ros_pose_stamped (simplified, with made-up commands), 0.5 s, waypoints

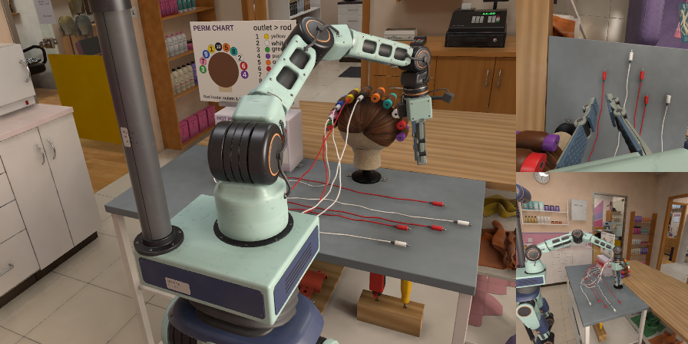R 663 -205 155, 2 -13 -99, -93 -36 3, 22. Base. Camera -581 -360 702, 79 44 -43, 45 -89 -8
pose: {position: {x: 0.6632, y: -0.2049, z: 0.1551}, orientation: {x: 0.823, y: -0.564, z: 0.046, w: 0.050}}
gripper: {position: 0.0219}
base: {forward: 0.0000, left: 0.0000, turn_left: 0.000}

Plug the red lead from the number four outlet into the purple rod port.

pose: {position: {x: 0.6606, y: -0.2586, z: 0.0533}, orientation: {x: 0.697, y: -0.712, z: 0.056, w: 0.063}}
